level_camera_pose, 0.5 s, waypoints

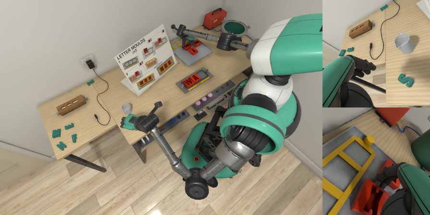R 202 891 1073, 1 100 0, 75 -1 66, 54, tips 15 12 124, 24 81 125, 6 81 125, -10 40 58, -21 40 53. L -136 742 300, 0 100 0, 86 0 -51, 96, tips 15 12 123, 21 -106 124, 4 -106 125, -13 -107 122, -28 -104 102. Base. Camera 1713, -1 88 48, 100 1 0
R550723518501600500575499566054t500500500i500500500m500500500r500500500l500500500 L466685325500600500586500449096t500500500i500500500m500500500r500500500l500500500 B500500500

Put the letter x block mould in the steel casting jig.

R551712515501600500563499578039t501514499i499493499m500494499r499502497l500501498
